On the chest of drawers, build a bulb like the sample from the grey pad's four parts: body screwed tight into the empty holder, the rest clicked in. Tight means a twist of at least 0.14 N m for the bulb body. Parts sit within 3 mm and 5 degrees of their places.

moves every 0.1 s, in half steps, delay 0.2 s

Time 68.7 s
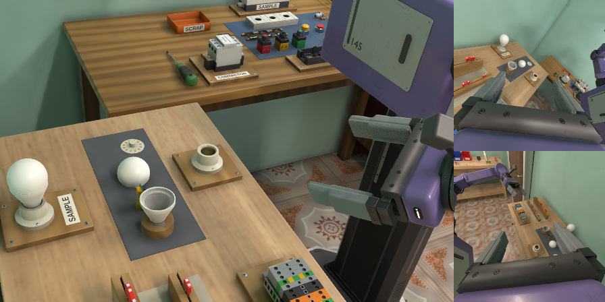C538 R523551465499548412404475487094e507575579 L538593367429535561551465579094e652591367

hold
B500500494
B500500480
R499500502 L499500502 B500500460
B500500444
L495498507 B500500436
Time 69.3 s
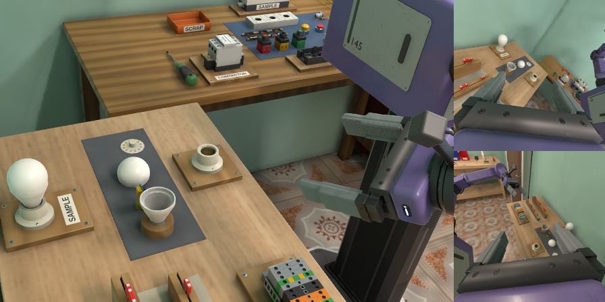C538 R522551467496548412404475491094e509575581 L534593369431535563553465577094e649591366

R498500506 L496498505 B500500436
B500500444
B500500459
B500500480
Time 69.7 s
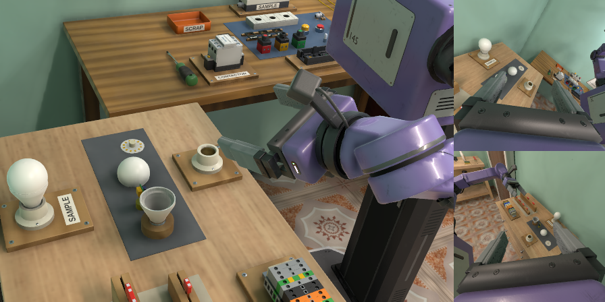C538 R518552484481548414403476507094e524575597 L512593385443535574566465567094e627590362

L503502494
R501500494
hold
hold
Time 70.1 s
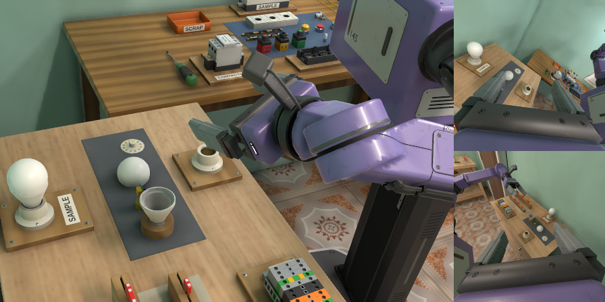C538 R518551489477548415404475513094e532575603 L506593391447535577569465563094e616590361

hold
L491508505504492478500
L481518507506482454500
L468530511510468429500
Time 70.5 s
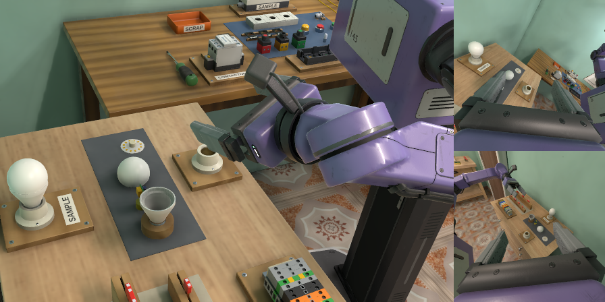C538 R518551489477548415404476513094e531575603 L507593390447535577569465563094e617591361

L459538516510458414500
L455544517509448408500
L455548517507440406500
L457550515505432408500
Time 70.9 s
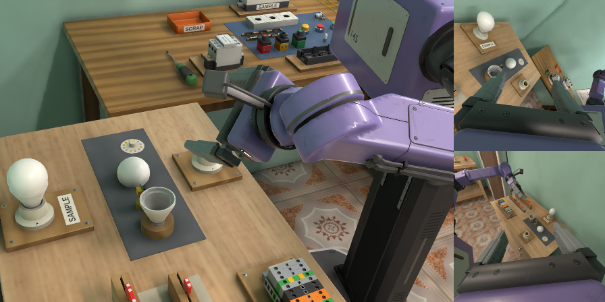C538 R518551488477548415404475513094e531575603 L501598392452553570534438571094e611584361

L459552514502426411500
L460554512500420415500
L462554510495414420500
L464554508492408426500
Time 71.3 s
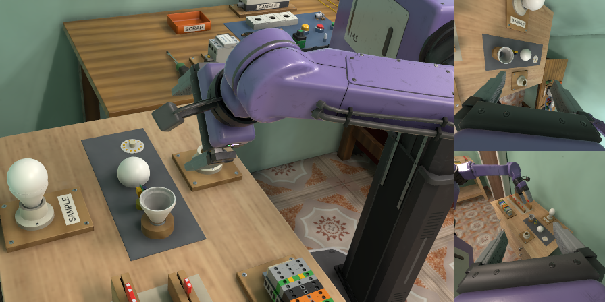C538 R518551489477548416404475513094e531574603 L493607395463576554468435569094e599572365

L466556509487406433500
L470558507484402439500e417448573
L475560504479402446500
L482558501475404453500
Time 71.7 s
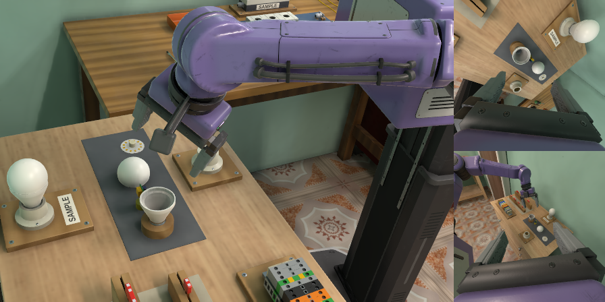C538 R518551489477548416404475513094e531574603 L487617397478592533414466537094e585560375

L488554500474408461500
L494546497475418469500
L499536496477430478500
L501522496484456487500
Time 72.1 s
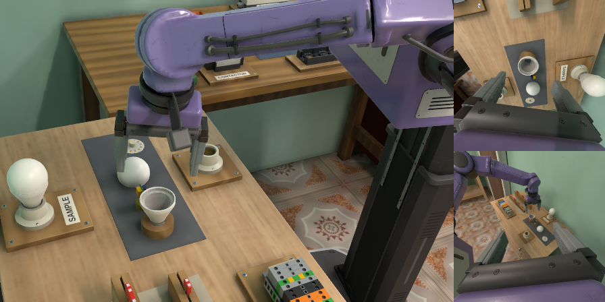C538 R518552489477548415404475513094e531575603 L484627397493599510401495484094e571554388

hold
hold
hold
L502516498500500500476
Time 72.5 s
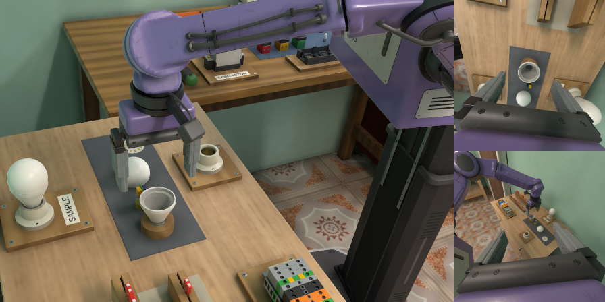C538 R518552489477548415404475513094e531575603 L484631396500600500409500459094e565554395

L502532498
L502546498
L502546500
L502546500
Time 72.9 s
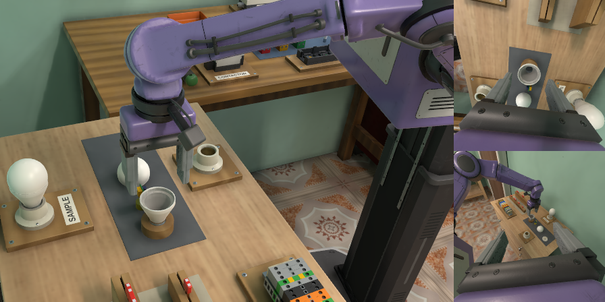C538 R518551489477548415404475513094e531575603 L484635396500600500409500459070e564554395

L502544500
L500536500
L500524500
hold
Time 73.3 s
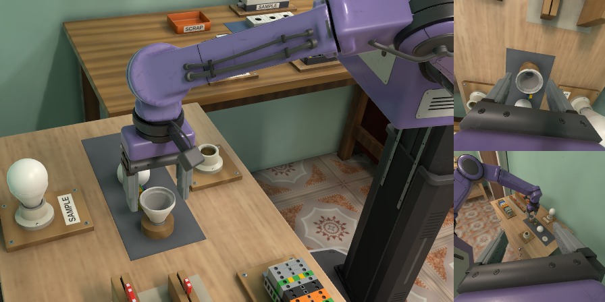C538 R518551489477548415404475513094e531575603 L484643396500600500409500459070e563557394

hold
hold
L502500500502500500480
hold
L500500500
